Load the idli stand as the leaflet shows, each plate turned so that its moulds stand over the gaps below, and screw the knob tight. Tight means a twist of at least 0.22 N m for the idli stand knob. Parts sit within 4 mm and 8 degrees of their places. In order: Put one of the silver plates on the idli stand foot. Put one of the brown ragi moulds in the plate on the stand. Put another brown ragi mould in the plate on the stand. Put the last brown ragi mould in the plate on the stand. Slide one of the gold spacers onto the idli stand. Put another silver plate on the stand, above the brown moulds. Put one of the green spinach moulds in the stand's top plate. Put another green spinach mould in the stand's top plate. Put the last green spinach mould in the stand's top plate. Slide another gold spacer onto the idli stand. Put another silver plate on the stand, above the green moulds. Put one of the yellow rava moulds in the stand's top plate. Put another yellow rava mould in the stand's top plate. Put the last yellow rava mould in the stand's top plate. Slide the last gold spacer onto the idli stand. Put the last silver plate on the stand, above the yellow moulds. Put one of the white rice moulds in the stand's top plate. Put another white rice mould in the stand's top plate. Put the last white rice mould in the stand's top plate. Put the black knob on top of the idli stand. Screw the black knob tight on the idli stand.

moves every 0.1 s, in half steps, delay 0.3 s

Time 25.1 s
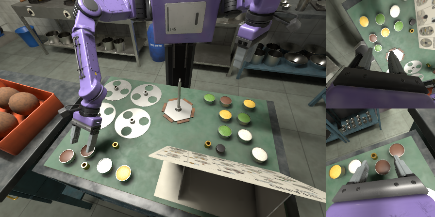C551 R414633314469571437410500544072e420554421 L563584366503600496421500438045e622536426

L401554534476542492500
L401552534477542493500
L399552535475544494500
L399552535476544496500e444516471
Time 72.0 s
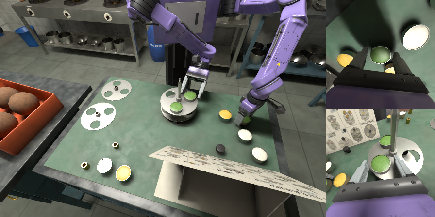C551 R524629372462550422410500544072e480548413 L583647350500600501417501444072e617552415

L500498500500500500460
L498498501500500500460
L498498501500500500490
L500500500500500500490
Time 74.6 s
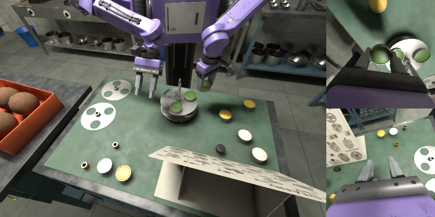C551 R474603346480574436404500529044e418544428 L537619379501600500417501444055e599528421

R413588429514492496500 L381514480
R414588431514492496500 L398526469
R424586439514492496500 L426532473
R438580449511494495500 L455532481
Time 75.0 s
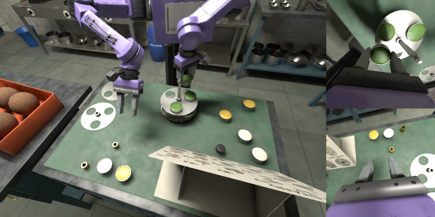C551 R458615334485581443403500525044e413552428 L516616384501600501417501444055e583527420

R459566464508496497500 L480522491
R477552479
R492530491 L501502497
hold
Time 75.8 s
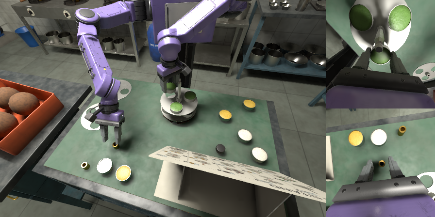C551 R442636320490587451402500520044e417565422 L501623379500600501417501444055e569536416

hold
L503518501498500501500
R500504500 L503534501
R500524500 L503544501
R502548499 L500540500
R503560501 L500530500
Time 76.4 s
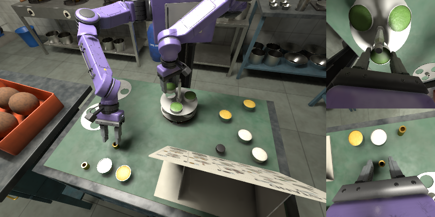C551 R442636320490587451402500520044e417565422 L501624379500600500417500444055e569536416

R503558501500498500500 L500522500
R500542500 L502514499
R500528500 L500508500
R500512500 L500504500
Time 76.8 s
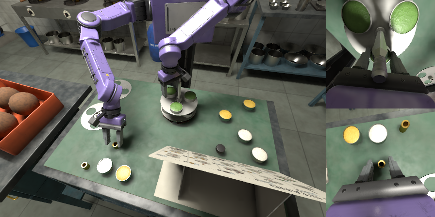C551 R442644320490587451402500520044e418567421 L501630379500600500417500444055e568538415

hold
hold
R500500500500500500460 L501502502500500500517
R500500500500500500460
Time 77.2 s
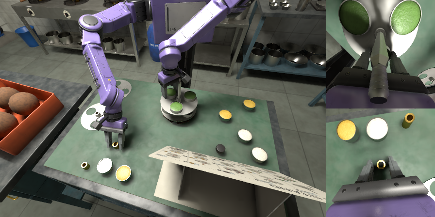C551 R442648320491587451402500519044e419570420 L501632379500600500417500444055e568539414

R500500500500500500461
hold
R501496502 L500496500
R502484503 L500482500
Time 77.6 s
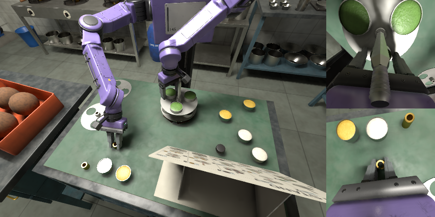C551 R442649320491587451402500519023e419570420 L502632379500600500417500444072e568539414

R509468506500496500500 L503464501498500501500
R524446516500486500500 L519444507494500499500
R543430527500474500500 L540434520492500495500
R566420541500464500500 L575448533490500492500e560434531
R582418552500460500500 L604472541490500492500
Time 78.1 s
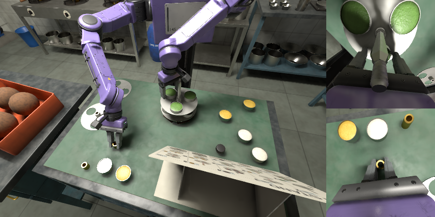C551 R442647320491587451402500518023e418569420 L501630379500600500417500444072e568538415

R594420559500458500500 L626496520490500492500
R600422562502456499500 L632506488489500493500
R600424562502456499500 L631508453490500492500
R599422563502456499500 L625510432490500492500
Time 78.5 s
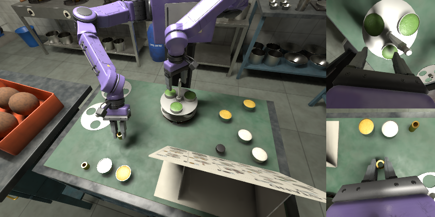C551 R451635326499586450400500501023e413563425 L511621383503600494417499444072e577528420

R599422563502456499500 L622514419490500492500
R599420563500456500500 L619518414490500492500e563520491
R600422562500456500500 L615526412489500493500
R602420561500456500500 L609532411490500492500
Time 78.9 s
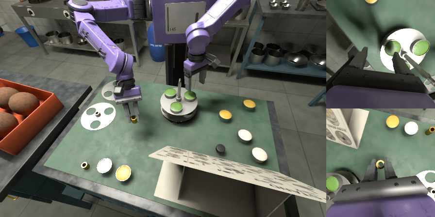C551 R467622337512586451403500477023e410557429 L533622379507599488417499445072e590524423

R602424561503456501500 L599540417489500493500
R603428563502456499500 L585544428490500492500
R606436568502456499500 L560544448
R607446570500456500500 L539540468495500496500
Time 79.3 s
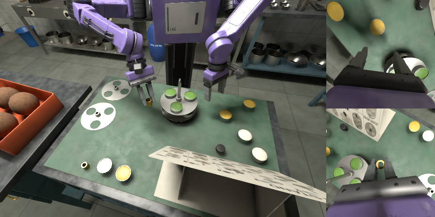C551 R483609348523586455411500454023e410552431 L552626365511598483417499445072e600528422

R600460565500464500500 L518526484
R587476556500474500500
R563490541502484499500
R540500527
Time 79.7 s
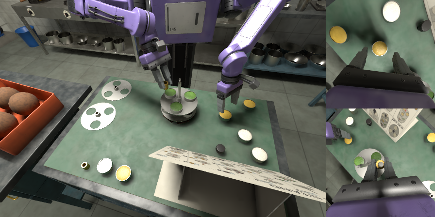C551 R500598359533587463426500433023e414547430 L564633356514597479417500445072e603532419

R518504514
hold
hold
hold
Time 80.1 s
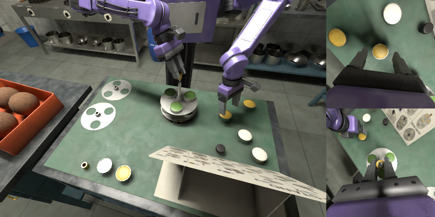C551 R511595367537587467434500425023e418545427 L565635355514597478417500445072e603533418

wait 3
R501502502
R500504504
R500512504
R499520503
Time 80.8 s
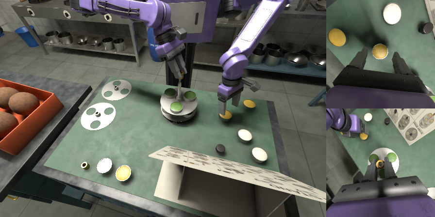C551 R512595368538587468435500424023e418545427 L565635355514597478417500445072e603533418

R500530500
R500536500
R500542500
R501548502497500499500
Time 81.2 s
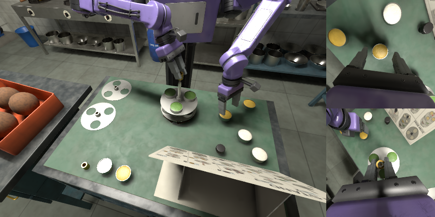C551 R512598368538587467435500424023e418545427 L565635355514597478417500445072e603533418

R500556500
R500568500
R500578500
R500584500
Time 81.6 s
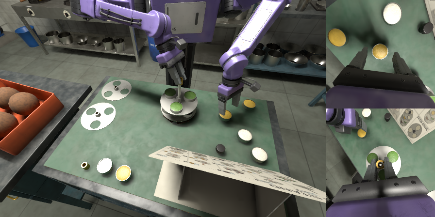C551 R512605368538587467435500424023e418548426 L565635355514597478417500445072e603533418

R500576500
R500560500
R500538500
R500522500
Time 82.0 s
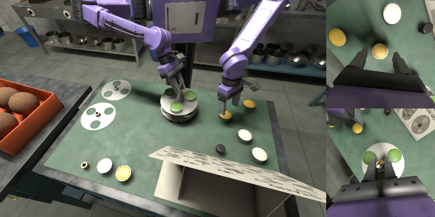C551 R512618368538586467435499424023e418552424 L565635355514597478417500445072e603533418

hold
R500506500500500500521
hold
hold
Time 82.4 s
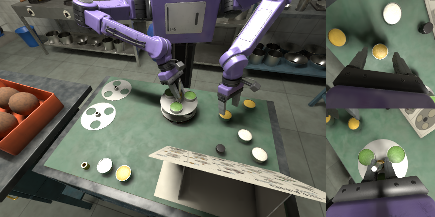C551 R512624368538586467435499424023e419555422 L565635355514597478417500445072e603533418

hold
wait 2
R489494512
R476488522500502500500
R454478540500510500500
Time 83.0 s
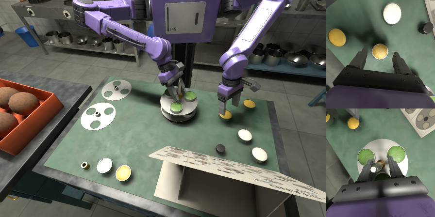C551 R512625368538586467435499424044e419556422 L565635355514597478417500445072e603533418

R437472554500520500500
R418468558500532500500
R406474554503540501500
R393488532503546501500
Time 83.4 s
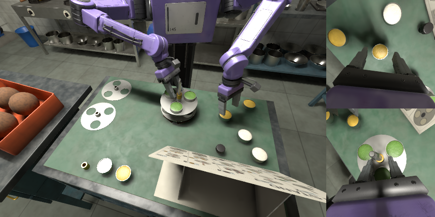C551 R508623372537586466433499426044e415555425 L565635355514597478417500445072e603533418

R382502508503548501503
R374516487501548502500
R370524477501548502500
R369526471501548502500
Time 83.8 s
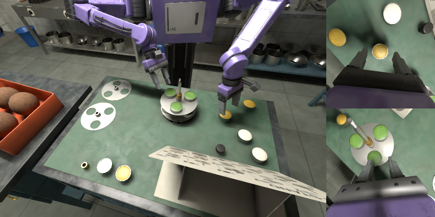C551 R492619379529586458418500443044e404554438 L565635355514597478417500445072e603533418

R369526471500548500500
R366526471500550500500
R366526471498550501500
R366526471499550503500
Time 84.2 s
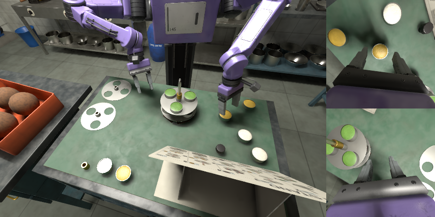C551 R471622375517586453406500467047e396559449 L565635355514597478417500445072e603533418

R366526471501548502500
R367526472501548502500
R365526473501550502500
R366524475499550503500
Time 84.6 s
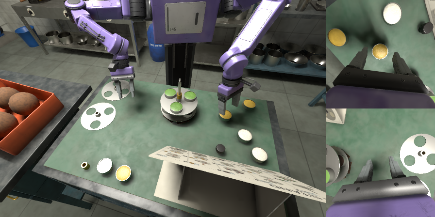C551 R449627370503586449400500494047e392565458 L565635355514597478417500445072e603533418

R370524477501548502500
R384522485500544500500
R405520491500540500500
R431522499498530501500
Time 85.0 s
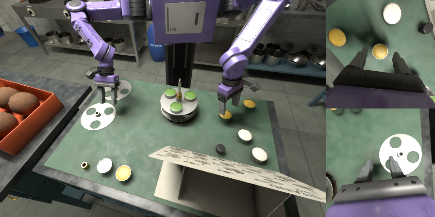C551 R427631365489587451402500522047e391567462 L565635355514597478417500445072e603533418

R455524500499518503500
R477518500499508503500
hold
R498502501
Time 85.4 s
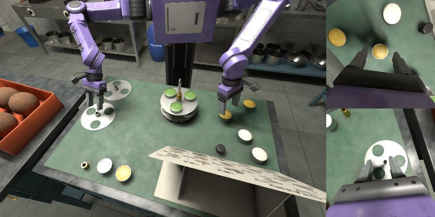C551 R412635363479587455409500542047e391568463 L565635355514597478417500445072e603533418

hold
hold
hold
hold
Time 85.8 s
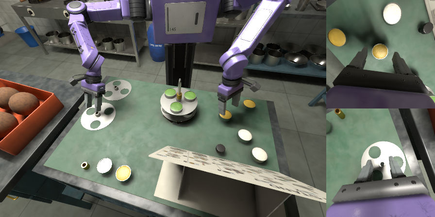C551 R410636363477586455410500544047e391569463 L565635355514597478417500445072e603533418

R500522500
R499546503501500497500
R499562503
R499558503
R499544503500500500500e501510487
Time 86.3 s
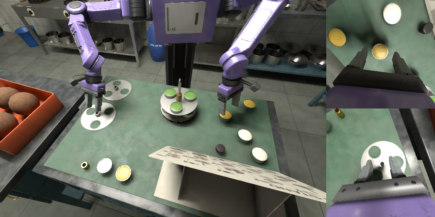C551 R410638363477586455410500544047e391569463 L565635355514597478417500445072e603533418

R501528502
hold
hold
hold
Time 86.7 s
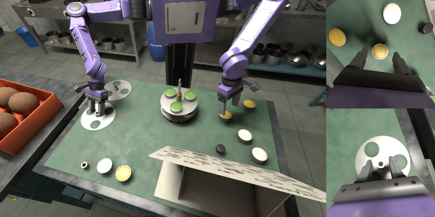C551 R410647363478587455410500544047e391569460 L565635355514597478417500445072e603533418

hold
R500500500500500500460
R500500500500500500460
R500500500500500500461
hold
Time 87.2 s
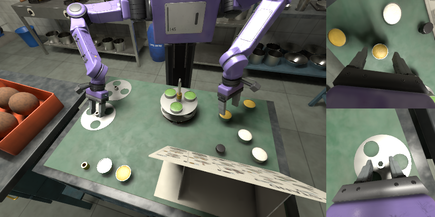C551 R410648363478587455410500544047e391570460 L565635355514597478417500445072e603533418

R502492499
R504476500500498500500
R518454498500494500500
R539432499500486500500
R569420497500480500500
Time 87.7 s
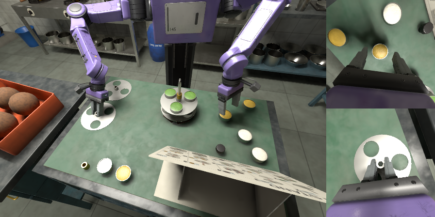C551 R410648363478587455410500544024e391570460 L565635355514597478417500445072e603533418

R595414497500476500500
R613418496500474500500
R623420496500472500500
R624422495500472500500
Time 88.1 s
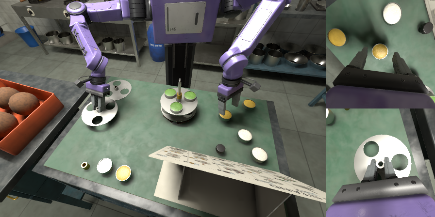C551 R417637363482587454407500537024e391569462 L565635355514597478417500445072e603533418

R624422498500472500500
R624420498500472500500
R624420498500470500500
R626420497500472500500
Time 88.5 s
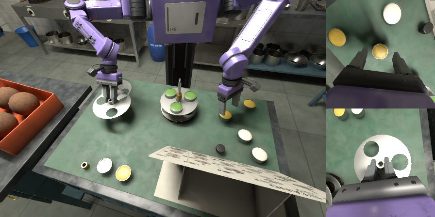C551 R437624363489587451402500522024e392564457 L565635355514597478417500445072e603533418

R626422497500472500500
R624422498500472500500e543452445
R624422498499472498500e547454447
R625424500499472498500e552458447
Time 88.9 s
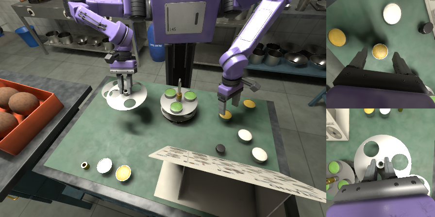C551 R457611363497587450400500506024e397556449 L565635355514597478417500445072e603533418

R628428500499470498500
R634442506499470498500
R638462510499470498500
R634486515499474498500
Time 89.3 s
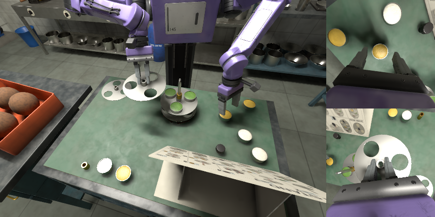C551 R478598363505587450401500490024e405548439 L565635355514597478417500445072e603533418

R620504515500476500500
R591514514500482500500
R560516510500488500500
R531514504499494498500
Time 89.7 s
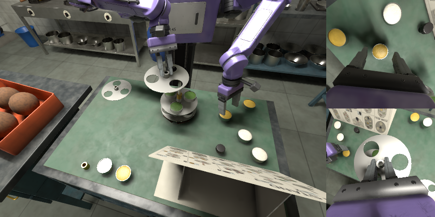C551 R501592366513587452403500474024e417541430 L565635355514597478417500445072e603533418

R513508501
hold
hold
hold
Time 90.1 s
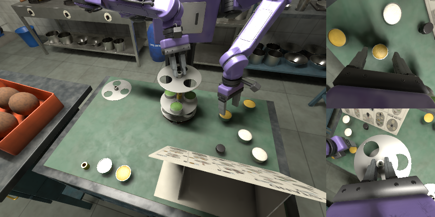C551 R511595367516587453406500467024e424540425 L565635355514597478417500445072e603533418

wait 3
R502500503
R503502505498498501500
R506510506
R502520503
R501530502
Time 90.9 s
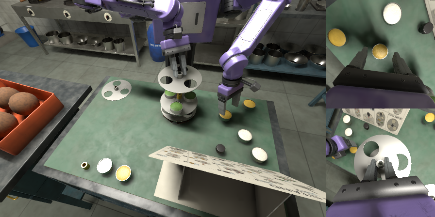C551 R511595368516587453406500467024e424541425 L565635355514597478417500445072e603533418

R500536500
R500542500
R501546502
R501548502
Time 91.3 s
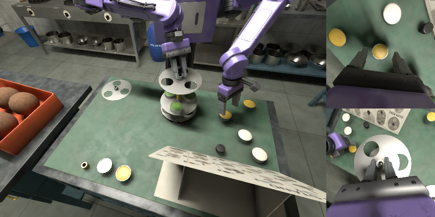C551 R512599368516586452406499466024e425542424 L565635355514597478417500445072e603533418

R500550500 L500504500
R500554500 L500524500
R500554500 L498546501
R500548500 L498560501e489530479
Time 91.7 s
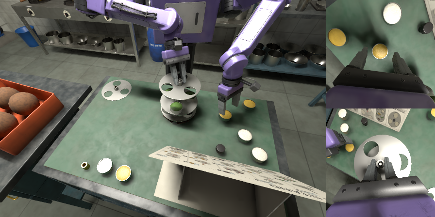C551 R512607368516586452406499466024e425544422 L565635355514597478417500445072e603533418

R500538500 L500558500e492530479
R500526500 L500544500
R500518500 L501528502
hold
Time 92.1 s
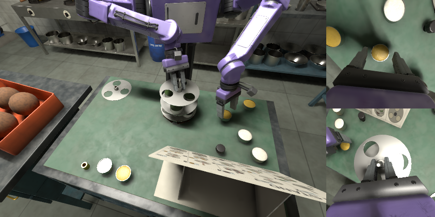C551 R512615368517586453406499466024e425548421 L565642355514597478417500445072e601536416

L500504500
hold
hold
R500502500500500500522 L500500500500500500460
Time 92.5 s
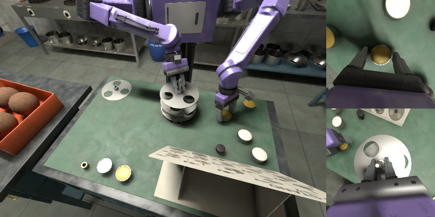C551 R512618368517586452406499466024e425549420 L565647355514597478417500445072e600539414

L500500500500498500460
L500500500500498500460
L500500500500500500490
L500500500500500500490
L500500500500500500490
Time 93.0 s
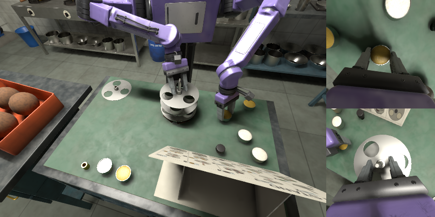C551 R512619368517586452406499466046e425549420 L565647355514597478417500445055e600539414

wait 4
R500484500 L498486501500502500500
R500464500500502500500 L493470504
R501432497494506499500 L482444513500508500500
R497410495491512496500 L470428524500514500500
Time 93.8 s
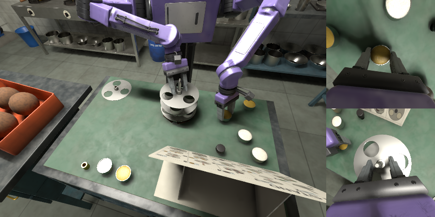C551 R512619368517586452406499466046e425549420 L565647355514597478417500444055e600539414

R487402475483516496500 L453416539500522500500
R474414450481520496500 L440412547500524500500e505454535
R456456419481522496500 L430410553500526500500
R444500396481520496526 L425412554500524500500
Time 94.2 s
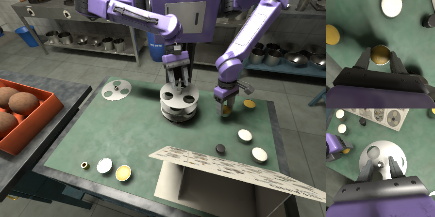C551 R511608367516585449405500470046e425546422 L562638357513597477414500449055e601535417

R433532386482520497500 L425414554500526500500
R428544385480518498500 L423416555502526499500
R421546389480518498500 L418420558502526499500
R417548394480518498500 L411428558503526501500
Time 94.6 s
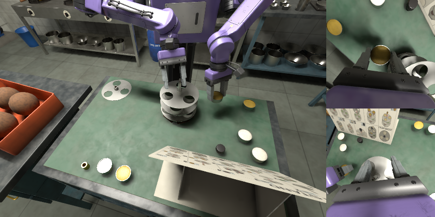C551 R505601354511578439402500481070e424544423 L550623366510596475408499462055e601527423

R413546394481518500500 L401446553501526502500e460484508
R411548395481518500500 L392464546501526502500e448494497
R411546395481518500500 L394484538500526500500e440502488
R409548396481518500500 L402498533500524500500e439508486
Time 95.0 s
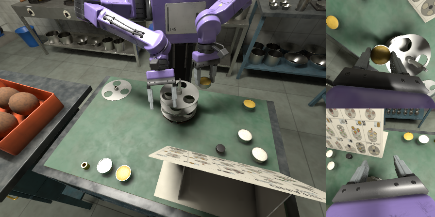C551 R493608335505571430400500492072e423550421 L536610375506596474403500476055e597520428

R410548398481518500500 L428512524500518500500
R411548400482518502500 L453520515
R411548400482518502500 L478518507
R412548401480518503500 L492510503
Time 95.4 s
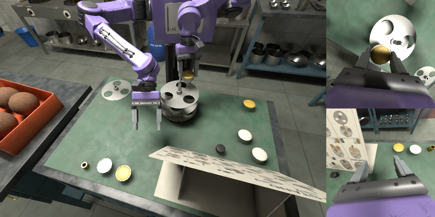C551 R478616317498564423400500503072e423557419 L519607381503597474400500490055e588520427

R420552413480516503500
R431554427483514503500
R452550450488510503500
R471542469
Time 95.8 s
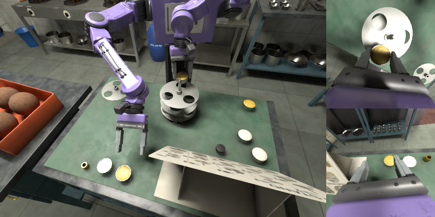C551 R464624300489556418401500513072e428566414 L514610382502597474400500493055e584521425

R489528486
R497514495498502501500
hold
hold
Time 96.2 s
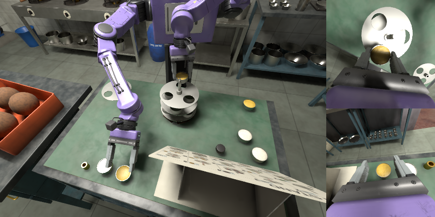C551 R456632291484550415402500519072e434575411 L514610382502597474400500493055e584521425

hold
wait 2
R501524502 L500518500
R501548502 L500534500
R501564502 L501548502
